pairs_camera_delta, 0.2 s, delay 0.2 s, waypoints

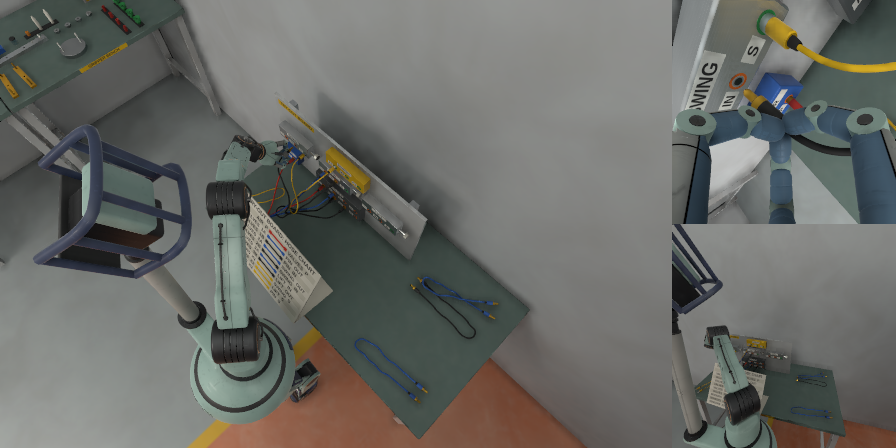R -201 -268 1587, 48 -7 88, -53 78 35, 2, tips 0 -8 129, 9 2 133, -9 2 133. Base. Camera 2278, -2 -43 -90

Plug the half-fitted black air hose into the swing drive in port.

position x=+1 y=-1 z=+1 rotation rx=-0.1 ry=-0.2 rz=+0.7 grip=-2 thumb thumb_x=+0 thumb_y=+2 thumb_z=-1 index index_x=-12 index_y=-4 index_z=-10 middle middle_x=+13 middle_y=-4 middle_z=-10 | base forward=+0 left=+0 turn_left=+0.0
